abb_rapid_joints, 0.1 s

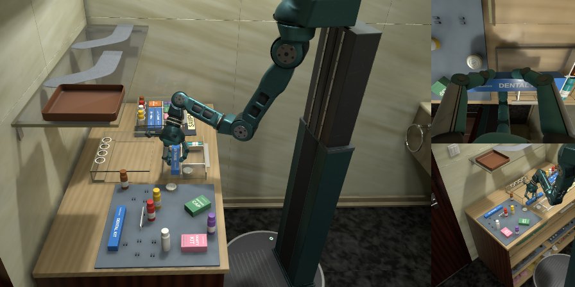R joints 35 15 93 41 -101 105, 438 -166 101, 0 0 -100, -64 -76 0, 39, tips 0 -25 152, 23 13 152, -27 16 153. Torso joints 752. Base. Camera 592 1033 1014, -22 -79 -57, -97 24 4
MoveAbsJ [35.2,15.0,92.7,40.8,-100.5,105.4], vmax, fine, tool0;
g_MoveTo 38.8;
Set_thumb [0.0,-25.4,152.1];
Set_index [22.9,13.2,152.1];
Set_middle [-27.1,15.6,152.9];
Set_torso [751.7];
Set_base [0.0,0.0,0.0];

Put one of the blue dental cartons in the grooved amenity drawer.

MoveAbsJ [41.4,18.8,85.4,40.7,-102.1,98.3], vmax, fine, tool0;
g_MoveTo 23.9;
Set_thumb [0.0,-20.6,150.2];
Set_index [18.0,14.3,150.1];
Set_middle [-18.1,9.6,148.9];
